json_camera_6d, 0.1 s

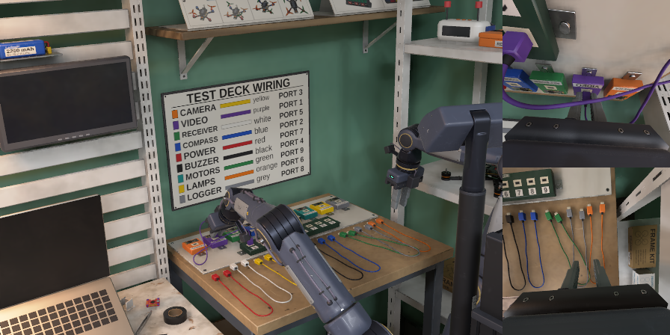R 451 109 1799, -7 88 47, 85 -20 49, 27. L -110 206 1855, -34 51 79, -84 21 -50, 15. Base. Camera 821, -5 -95 -32
{"right": {"position": [0.451, 0.109, 1.799], "rotation": [-0.529, -0.434, 0.729, 0.846, -0.204, 0.493], "gripper": 0.027}, "left": {"position": [-0.110, 0.206, 1.855], "rotation": [0.417, 0.836, -0.358, -0.843, 0.207, -0.497], "gripper": 0.015}, "base": [0.000, 0.000, 0.000]}

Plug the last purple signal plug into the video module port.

{"right": {"position": [0.451, 0.109, 1.800], "rotation": [-0.529, -0.433, 0.729, 0.846, -0.204, 0.493], "gripper": 0.027}, "left": {"position": [-0.108, 0.220, 1.861], "rotation": [0.423, 0.824, -0.377, -0.844, 0.206, -0.495], "gripper": 0.000}, "base": [0.000, 0.000, 0.000]}
